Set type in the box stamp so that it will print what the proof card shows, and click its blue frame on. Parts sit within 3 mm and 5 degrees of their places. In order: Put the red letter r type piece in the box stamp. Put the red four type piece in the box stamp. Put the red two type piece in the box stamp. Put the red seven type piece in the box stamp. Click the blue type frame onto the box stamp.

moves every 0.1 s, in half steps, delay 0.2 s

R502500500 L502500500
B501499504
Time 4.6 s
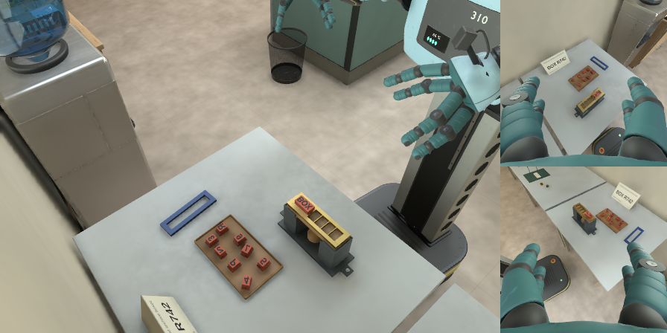C549 R524628477502563422400499497112t519434631i519566631m481566631r481434631e571643554 L552606362421561504504499600112t519566631i519434631m481434631r481566631e646618325

B503497514
B506494528
B509491542
B511488554
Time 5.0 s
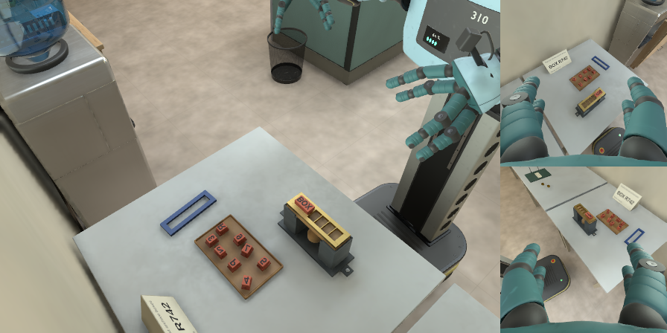C549 R522628473505563422400499493112t519434631i519566631m481566631r481434631e566643552 L554606359420561500500499600112t519566631i519434631m481434631r481566631e649618326

B513486564
L502498502 B515485572
R502498502 B517484576
R502498500 B517484577
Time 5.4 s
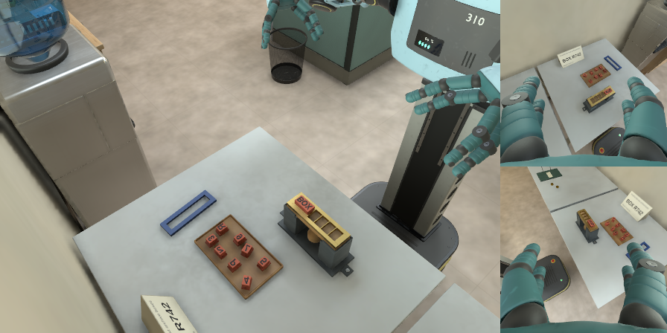C549 R512628456518563425403499475112t519434631i519566631m481566631r481434631e542642541 L564606349422561486482499598112t519566631i519434631m481434631r481566631e664618334

B516484575
B515485571
B513487564
B511489554
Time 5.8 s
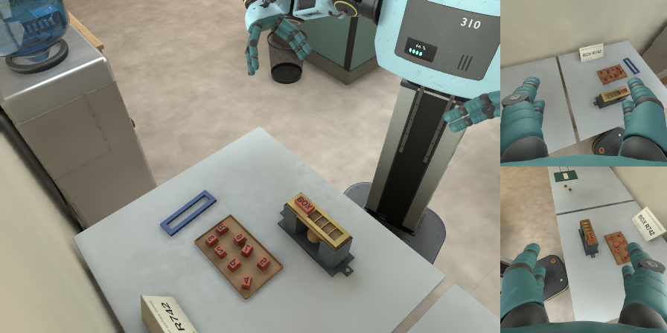C549 R505628432534563430411499455112t519434631i519566631m481566631r481434631e515642522 L578606340427561470461499592112t519566631i519434631m481434631r481566631e679618346

B509491542
B506494528
B503497513
hold
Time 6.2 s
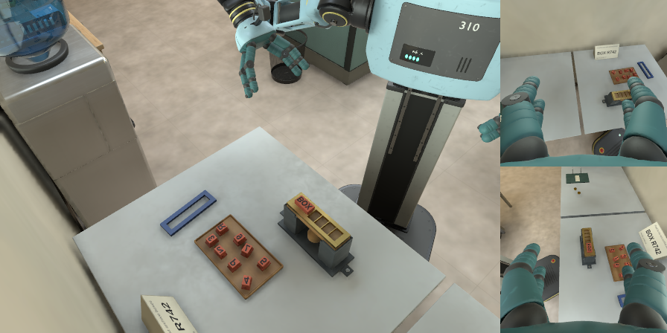C549 R503628418543563435417499444112t519434631i519566631m481566631r481434631e502643508 L588606335431561461450499586112t519566631i519434631m481434631r481566631e688618355

hold
hold
hold
hold
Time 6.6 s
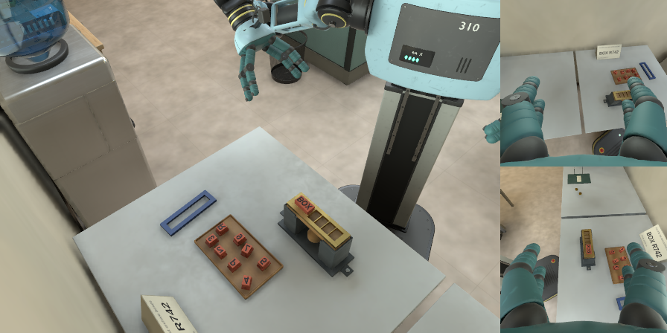C549 R504628418543563436418499443112t519434631i519566631m481566631r481434631e502643508 L589606336431561460449499586112t519566631i519434631m481434631r481566631e688618355

hold
R506496498498500494500
R514488490494500484500
R525478477491498470500
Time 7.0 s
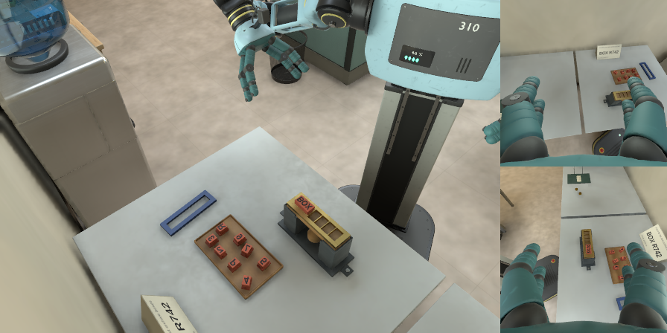C549 R504628417544563435418499443112t519434631i519566631m481566631r481434631e502643508 L589606335431561460449499586112t519566631i519434631m481434631r481566631e688618355

R533466465485498452500
R539452455484498432500
R539436447482500412500
R531420441486502394500
